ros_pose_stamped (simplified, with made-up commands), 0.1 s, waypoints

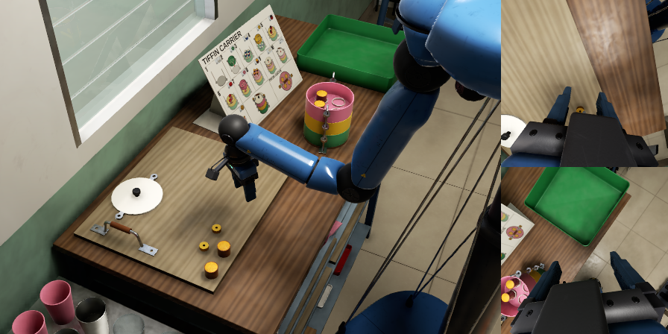R 548 -386 1149, 40 -15 -91, -34 -94 0, 94. L 429 376 977, -2 -14 -99, -99 14 0, 50. Base. Camera -475 1077 2122, 57 -46 -68, -62 -78 0
right_pose: {position: {x: 0.5475, y: -0.3863, z: 1.1487}, orientation: {x: 0.961, y: -0.170, z: 0.213, w: 0.038}}
right_gripper: {position: 0.0940}
left_pose: {position: {x: 0.4292, y: 0.3759, z: 0.9769}, orientation: {x: 0.653, y: -0.754, z: 0.047, w: 0.052}}
left_gripper: {position: 0.0499}
base: {forward: 0.0000, left: 0.0000, turn_left: 0.000}

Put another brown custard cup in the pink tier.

right_pose: {position: {x: 0.5470, y: -0.3861, z: 1.1479}, orientation: {x: 0.963, y: -0.168, z: 0.209, w: 0.038}}
left_pose: {position: {x: 0.4058, y: 0.4202, z: 0.9647}, orientation: {x: 0.659, y: -0.750, z: 0.031, w: 0.033}}
base: {forward: 0.0001, left: -0.0006, turn_left: 0.000}
